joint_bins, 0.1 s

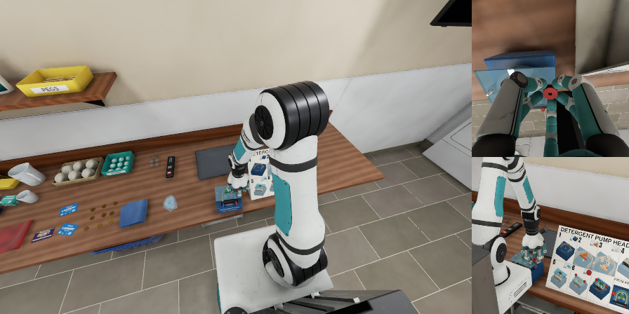R joints -11 22 133 -1 25 161, 426 70 118, -1 -1 -100, -86 -50 1, 25, tips 0 -23 144, 20 -8 146, 10 16 145, -9 17 146, -20 -8 145. Torso joints 766. Base. Camera 17 171 881, 63 -14 -76, -21 -98 0

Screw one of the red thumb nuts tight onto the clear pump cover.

128 124 128 128 132 128 44 128 128 128 129 127 128 129 129 128 126 129 128 126 128 128 128 128 128 128
